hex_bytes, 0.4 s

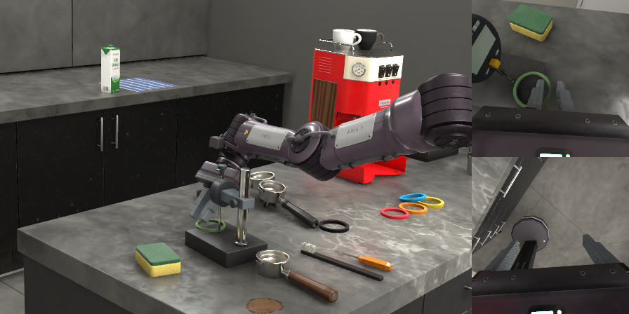R 888 276 1600, 0 100 0, 100 0 3, 110. L -49 583 1629, -45 73 -51, -74 1 67, 22. Camera 637, 1 26 96, 100 -5 0

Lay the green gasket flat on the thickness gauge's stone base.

8008008008008008000008047E57F4800800800CDB
